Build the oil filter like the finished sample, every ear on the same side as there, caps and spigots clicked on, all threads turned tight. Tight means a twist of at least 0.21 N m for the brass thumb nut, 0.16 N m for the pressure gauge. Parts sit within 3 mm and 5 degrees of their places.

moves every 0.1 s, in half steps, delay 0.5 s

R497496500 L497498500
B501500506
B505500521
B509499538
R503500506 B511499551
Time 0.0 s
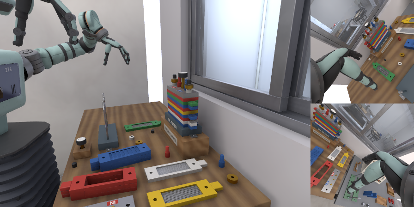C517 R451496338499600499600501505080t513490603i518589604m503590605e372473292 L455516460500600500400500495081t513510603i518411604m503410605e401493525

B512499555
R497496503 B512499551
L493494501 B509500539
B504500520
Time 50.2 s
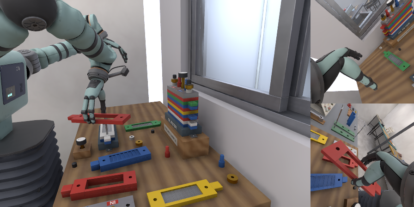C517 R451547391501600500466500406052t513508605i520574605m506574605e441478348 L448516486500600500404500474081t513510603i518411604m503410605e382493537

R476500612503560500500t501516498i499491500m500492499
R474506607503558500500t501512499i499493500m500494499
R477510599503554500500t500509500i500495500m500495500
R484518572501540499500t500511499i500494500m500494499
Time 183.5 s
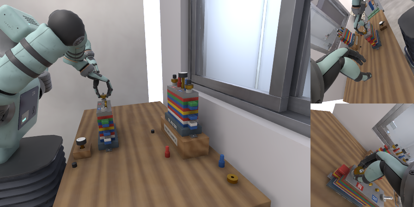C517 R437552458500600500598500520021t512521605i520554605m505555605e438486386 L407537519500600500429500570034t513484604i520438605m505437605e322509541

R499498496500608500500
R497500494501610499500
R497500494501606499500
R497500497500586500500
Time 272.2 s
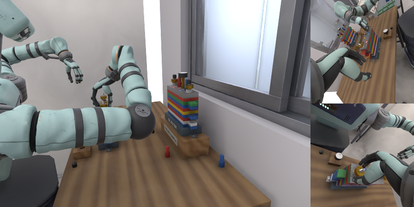C517 R446553422500600499400501504038t513514604i520565605m505565605e485542363 L396537482500600500411500546034t513484604i520438605m505437605e307508476

R500496497501384499500e417376535 Le503500503
R500496497501384499500
R501496496501386499500
R500498494500386500500
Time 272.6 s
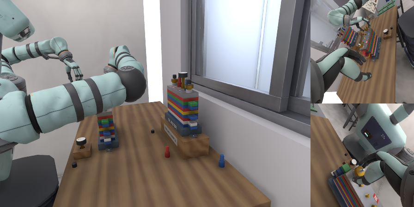C517 R446553423500600499432499427038t513514604i520565605m505565605e477517373 L396537482500600500411500546034t513484604i520438605m505437605e307508476

R500498497500384500500
R500498497500384500500
R499496496500386500500
R497496497500388500500t500502500i500499500
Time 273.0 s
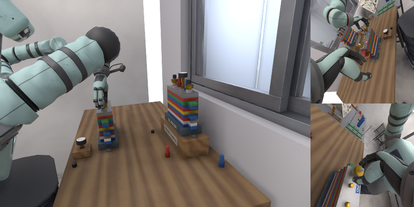C517 R446552423500600500512500401038t513514604i520565605m505565605e461495378 L395537482500600500411500546034t513484604i520438605m505437605e307508476

R497496497501414499500t500506500i500495500m500496500
R497496497501450499500
R500498497500474500500t500505500i500494500m500496500
R500498500500486500500t500504500i500494500m500496500
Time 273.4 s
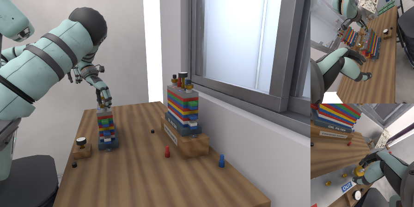C517 R446552422500600500584500446038t513514604i520565605m505565605e458486372 L396537482500600500411500546034t513484604i520438605m505437605e307508476

R499498499500494500500t500504500i500494500m500496500
Rt500499500i500499500m500496501e508508500
Rt500498500m500496500
Rt500502500i499496499m500500499
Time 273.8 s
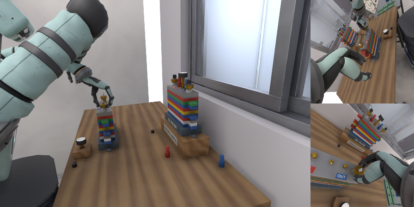C517 R446552422500600500599500489028t513520604i520560605m505561605e461483367 L396537482500600500411500546034t513484604i520438605m505437605e307508476

Rt501510498i499493498m500497498
R499496496500508500500t501513497i499492498m500496498
R500496497500520500500t501513497i499491498m500495499
R500496497501534501500t501513497m500495499
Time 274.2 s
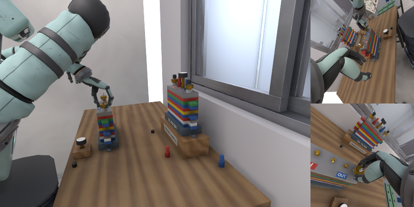C517 R446552423500600500600500492025t512520605i520558606m505557606e462484366 L396537482500600500411500546034t513484604i520438605m505437605e307508476

R499498496501548501500
R500498497500570500500t503513497
R500496497500590500500
R500498497500600500500t503515496i498491498
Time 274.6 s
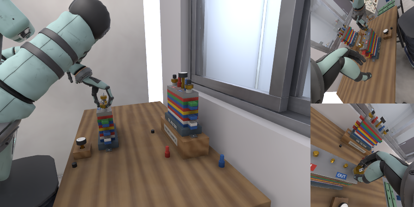C517 R446552423500600500599500485022t512522604i520556605m505556604e461484367 L396537482500600500411500546034t513484604i520438605m505437605e307508476

R500498497500604500500t503517495i498490497m500495498
R500498497500604500500t504519494i498489497m500494498e518544521
R501498496500604500500
R500498494501604501500
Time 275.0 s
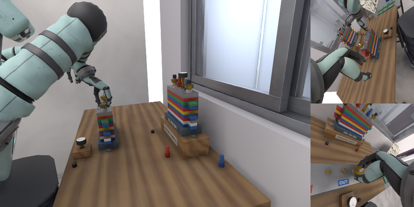C517 R446552423500600500579500438021t511521605i521556606m505556605e457486373 L396537482500600500411500546034t513484604i520438605m505437605e307508476

R500498494503604500500
R501498496500604500500
R500498494500604500500
R500498494501604501500e569596456
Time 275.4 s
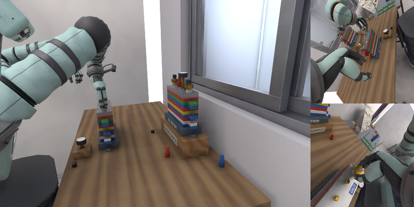C517 R446552423500600500511500401021t511522604i520556606m505556605e461495378 L396537482500600500411500546034t513484604i520438605m505437605e307508476

R500498494503606500500
R499498496503606500500
R499498496503606500500
R499498496503606503500t506519494
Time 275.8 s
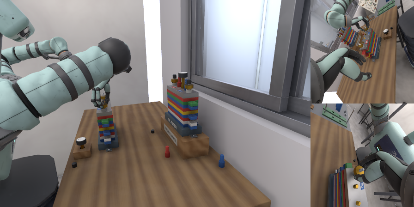C517 R446552423501600499437500423021t511522604i520555606m505555605e475510373 L396537482500600500411500546034t513484604i520438605m505437605e307508476

R499498496504606501500e528562441
R499498496503604500500
R497498494503604500500
R497498494503604500500
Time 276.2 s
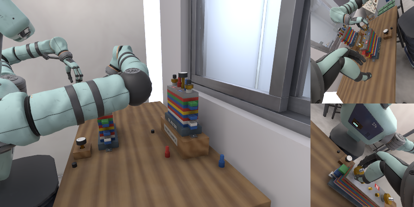C517 R446553423501600499400501492021t510522604i520555606m505556605e487528361 L396537482500600500411500546034t513484604i520438605m505437605e307508476

R497498494503604500500e506504475
R496498496503588497500e493540513
R497498497503568497500t507517496e476582547
R497498497503540500500t504507499i499495499m500497499e475570542
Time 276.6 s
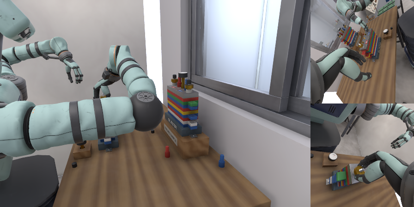C517 R446553423500600498425501566021t511522604i520556606m505556605e492538349 L396537482500600500411500546034t513484604i520438605m505437605e307508476

R497498497501510499500t500499500i499500500m500499500
R497498497503488497500i500501500m500501500
R499496496503476497500t501499500i500502500m500502500
R499496496500448497500t501498500i500502500m500503500
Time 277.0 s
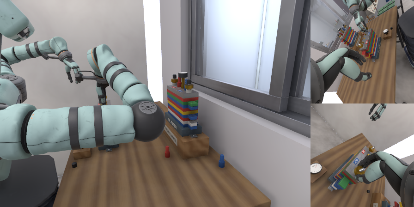C517 R446553423499600499481501598021t510523604i520556606m505557605e490546351 L396537482500600500411500546034t513484604i520438605m505437605e307508476

R497498497500412497500t501496500i500504500m500504500e496510507
R499498499501392499500t501493500i500508499m500508500
R500496497501390501500t502495500m500506500
R500494497500390500500i500503499m500502500
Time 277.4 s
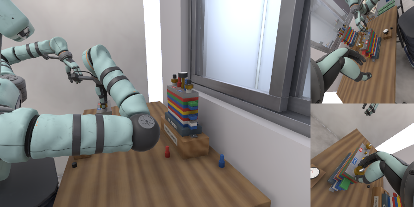C517 R446553422499600499479500598025t510520604i520558606m505558605e489551352 L396537482500600500411500546034t513484604i520438605m505437605e307508476

R499496499501388499500e489440542
R499496499501388499500
R499498496500388500500
R499498496500388500500
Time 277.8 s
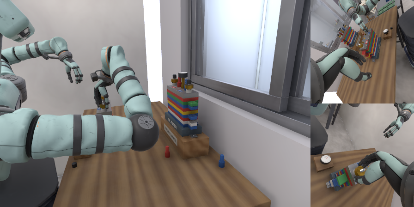C517 R446553422500600499418501557037t511515604i520565605m505566605e488549355 L396537482500600500411500546034t513484604i520438605m505437605e307508476

R500496497501388499500t501500500
R500494497501388499500
R497496497501388499500t500501500m500499500
R500496497500414500500t500505500i500496500m500495500e438412528
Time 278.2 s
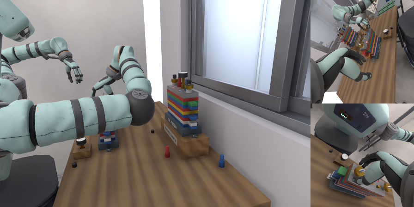C517 R446553422500600499403500476038t512514604i520565605m505565605e484533365 L396537482500600500411500546034t513484604i520438605m505437605e307508476

R501496496500448500500
R501498496501472501500t500504500i500496500m500495500
R500500497501484501500t500504500i500496500m500495500
R500498497501492499500i500496500m500495500
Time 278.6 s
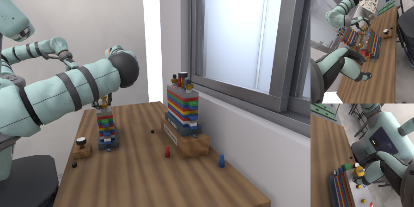C517 R446553423501600500453500412038t513514604i520565605m505565605e472509375 L396537482500600500411500546034t513484604i520438605m505437605e307508476

R497498497t500499500i500496500m500495500
Rt500498500i500496501m500500499
Ri500496500m500501499
Rt500507499i499499500m500496499
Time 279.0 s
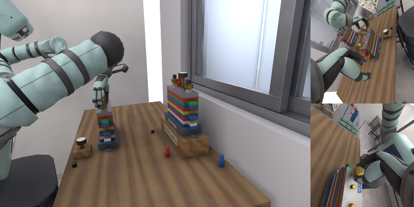C517 R446553422500600500479500402027t513519604i520560605m505559605e467501377 L396537482500600500411500546034t513484604i520438605m505437605e307508476

R500498497500508500500t501516496i499495498m500491498
R500498497500520500500t502518495i499493497m499490497e501500499
R500498497500536500500t502520494i499491497m499489496
R500498497501554501500t503521493i498491497m499488495
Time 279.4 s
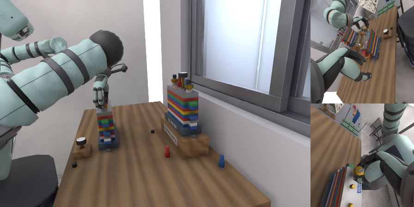C517 R446552422500600500480500402026t513518604i521556606m506558605e466501377 L396537482500600500411500546034t513484604i520438605m505437605e307508476

R499498496501562501500t504524492i498489497m500488495
R499498496500564500500t506526490i498488496m500487494
R499498496500566500500t508527490i498487496m499486494
R499498496500566500500t509527489
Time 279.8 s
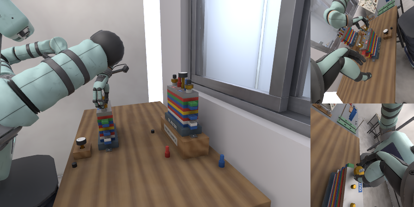C517 R446553423501600500465500406021t511521604i521556605m505556605e468502376 L396537482500600500411500546034t513484604i520438605m505437605e307508476

R499498496500552500500t510527489i497488496
R499498496501534501500
R499496496501524501500
R499496496500522500500
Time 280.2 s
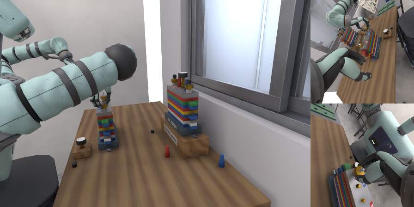C517 R446553423501600500426500433019t508523603i521555604m505555605e478512370 L396537482500600500411500546034t513484604i520438605m505437605e307508476

R499498496500522500500t511528489
R499498496500522500500
R499498496500536500500
R499498496500552500500
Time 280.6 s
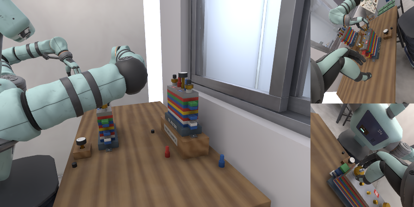C517 R446553423500600500410500457019t508523603i520555605m504555605e483518365 L396537482500600500411500546034t513484604i520438605m505437605e307508476

R499498496500562500500t512528489
R499498496501566501500
R499498496501566501500e520534460
R499498496500564500500
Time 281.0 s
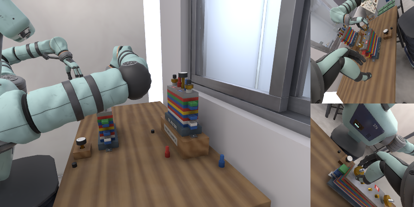C517 R446553423500600500403500477019t508523604i520555605m504555605e485521362 L396537482500600500411500546034t513484604i520438605m505437605e307508476

R499498496500566500500t513528489
R499498496501566501500
R499498496501564501500e509518472
R499498496500564500500t514528488m500486493
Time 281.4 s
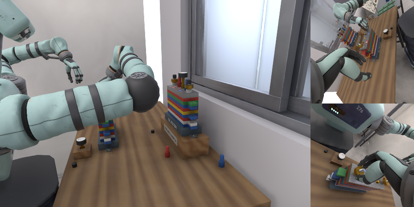C517 R446553423500600500403500524019t508523604i520555605m504555605e490528353 L396537482500600500411500546034t513484604i520438605m505437605e307508476

R499498496500566500500
R499498496501566499500
R497498494501552499500e500514500
R496498496500536500500t515528488i497487495e496548518
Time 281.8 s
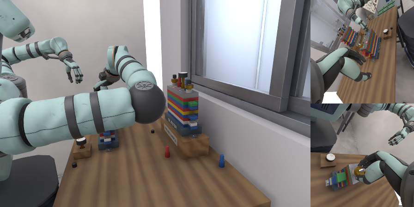C517 R446553423500600500425500566019t508523603i520555605m504555605e493531346 L396537482500600500411500546034t513484604i520438605m505437605e307508476

R497498497500526500500e490568533
R497498497499524499500e487566535
R499498496499524499500t517528488e484556533
R499498496501522499500e483546528
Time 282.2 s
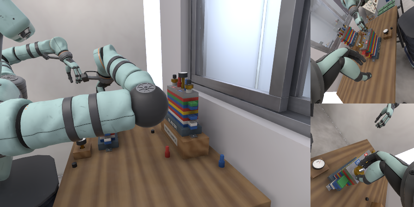C517 R446553423500600500461500592019t508523603i520555605m504555605e493532343 L396537482500600500411500546034t513484604i520438605m505437605e307508476

R496496496501516499500e489530520
hold
R496498496499504499500
hold
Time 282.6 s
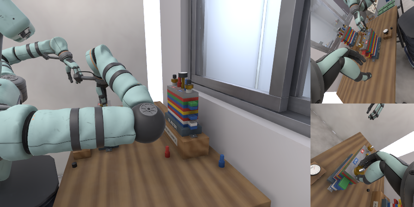C517 R446553423499600500478500598019t508523603i520555604m504555604e491545349 L396537482500600500411500546034t513484604i520438605m505437605e307508476

R497496497500500500500
hold
Rt517528487
hold
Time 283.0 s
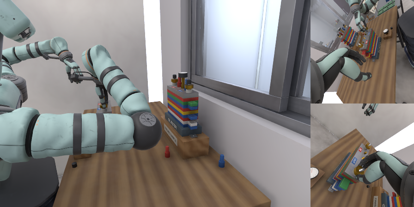C517 R446553423500600500485500599019t508523603i520556605m504555604e489549352 L396537482500600500411500546034t513484604i520438605m505437605e307508476

hold
R496496496499498499500t510515496i499493498m500493497
R496498496499494499500t499500500i500499500m500499500
R496498496500486500500t499499500i500501500m500501500
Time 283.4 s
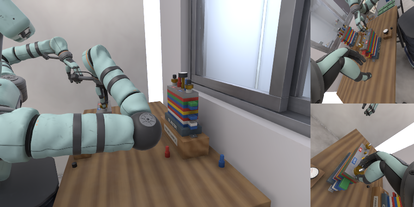C517 R446553423499600500484500599019t509523603i519556605m504555604e489549352 L396537482500600500411500546034t513484604i520438605m505437605e307508476

R496498496501474499500t500498500i500501500m500501500
R499498496500446497500t501498500i500502500m500502500
R500498497499420499500t501498500i500503500m500502500
R499498499500408500500t502493500i500508500m501507500
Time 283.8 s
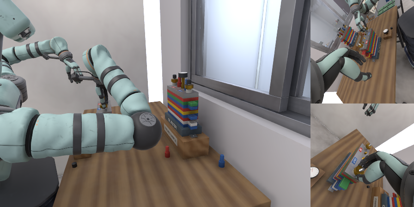C517 R446553423499600500481500598021t509522604i520556605m504556605e489549352 L396537482500600500411500546034t513484604i520438605m505437605e307508476

R499496499500410500500t504502501i500499500m502501500
R500496497500434500500t504505501m502501500
R500496497500460500500t503505500m501500500
R499498496500480500500t501500500i500496500
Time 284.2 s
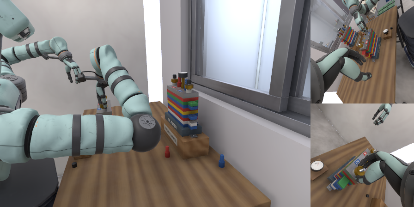C517 R446553422500600499445501584026t508520604i520559605m503559605e489550352 L396537482500600500411500546034t513484604i520438605m505437605e307508476

R497498497500490500500i500496500
R499498499500494500500
Ri500496500
Rt501508499i500498500m500497500
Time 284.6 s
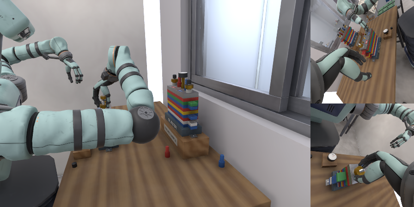C517 R446553423500600500411500546027t512520605i520559605m506561605e488545355 L396537482500600500411500546034t513484604i520438605m505437605e307508476

Rt501515497i499495499m500494499
R500496497501502499500t502522493i499492497m499491497
R499496496501512499500t503528489i498487495m499489495
R497496497500526500500t504528489i498485495
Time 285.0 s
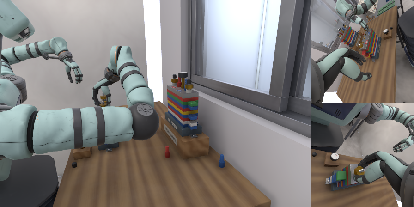C517 R446553423500600499409500541028t512518605i520556605m506562605e488545356 L396537482500600500411500546034t513484604i520438605m505437605e307508476

R497496497500542500500t505529488i497483494m500489496e500522489
R497496497500556500500
R499496499500564500500
R499496499501566501500t511529488m499488496
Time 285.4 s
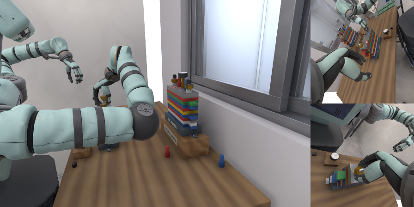C517 R446553422500600500411500545021t512523604i520556605m505557604e489545356 L396537482500600500411500546034t513484604i520438605m505437605e307508476

R500496500503566500500
R503496503501566499500t512529488i498488496m499487495
R506498503500566500500e500494506
R507498501500562500500e489516523
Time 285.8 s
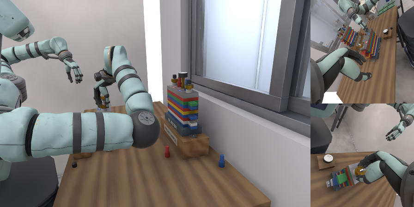C517 R446553422500600499434501575019t505523603i520554605m506557604e489549353 L396537482500600500411500546034t513484604i520438605m505437605e307508476

R507496501500540500500t514528488m499484494e487522524
hold
R503498497500500500500t518529488m498483493
hold
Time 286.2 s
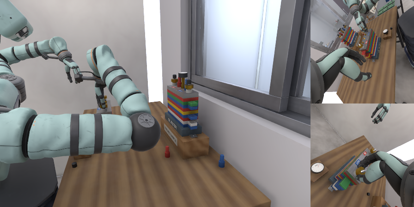C517 R445553422500600499476501597018t506524603i521551604m506559605e489549352 L395537482500600500411500546034t513484604i520438605m505437605e307508476

hold
Rt519528487
hold
R500498497500500500500i496489495
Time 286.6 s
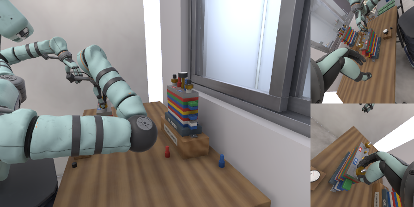C517 R445553422499600499491501600018t505524603i521550604m506560605e487552355 L395537482500600500411500546034t513484604i520438605m505437605e308508477

Rt514529487i496487495m500480492
Rt495517492i498490496m501483494
Rt492508497
Rt492509497i498490496m500485495
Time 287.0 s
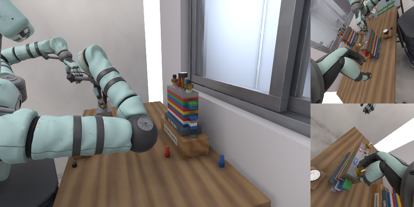C517 R445553422499600499490501599017t510525603i521550604m504560605e487552355 L396537482500600500411500546034t513484604i520438605m505437605e307508476

Rt494508497
Rt492501500i499495498m500490496
Rt491484505i501506501m501500499
Rt489470506i501516502m501507500
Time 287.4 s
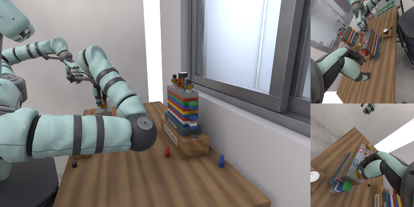C517 R444553423499600499489501599000t524544597i520548603m505556604e487552355 L395537482500600500411500546034t513484604i520438605m505437605e307508476

Rt488466506i501516501m501508500
Rt486461506m500508500
Rt486467502i500504500m500504500
Rt496490500m500501500
Rt501504501
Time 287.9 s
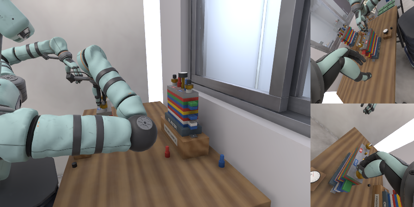C517 R444553423499600499490501599000t523544597i520552604m505558605e487552355 L395537482500600500411500546034t513484604i520438605m505437605e307508476

Rt504509501m500499500
hold
hold
hold
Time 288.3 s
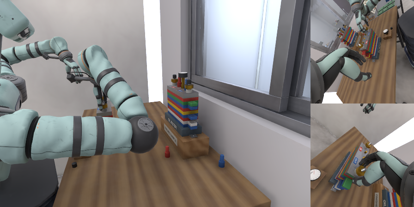C517 R446553421499600499490501600048t509505604i520566605m505567605e488552354 L396537481500600500411500546034t513484604i520438605m505437605e308508476

R503496500501498499500t500501500i500499500m500499500
R504496501501492499500t500503500i500498500
R504498501501484499500t501509499i500495499m500496499
R506498500501472499500t500501500i500500499m500499500
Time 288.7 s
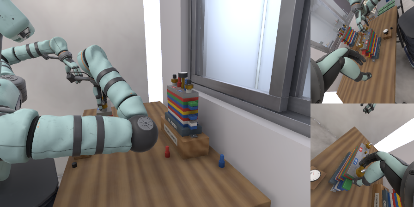C517 R445553422499600499490501599041t512512605i520566605m505566605e488552355 L396537482500600500411500546034t513484604i520438605m505437605e307508476

R504498499500448500500i500501500m500501500
R501498499500426500500
R500496497500416500500
R500496497500414500500
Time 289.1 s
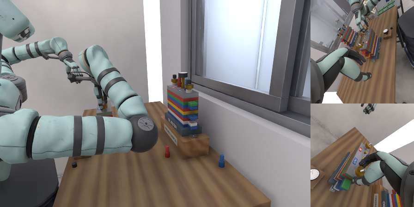C517 R446553422500600500486500599037t513514604i520564605m505565605e487553354 L396537482500600500411500546034t513484604i520438605m505437605e307508476

R499496499500416500500
R499498499500420500500t500503500i500497500m500498500
R500498497500440500500t500505500i500495500m500496500
R500496497500464500500t500505500i500495500m500496500
